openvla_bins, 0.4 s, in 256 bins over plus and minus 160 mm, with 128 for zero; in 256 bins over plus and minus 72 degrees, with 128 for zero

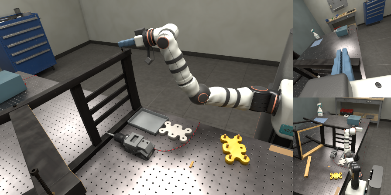R -104 -226 817, -90 5 43, 35 -51 79, 3. Camera 627, -10 -82 -56

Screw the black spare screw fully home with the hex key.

126 129 127 138 165 148 0
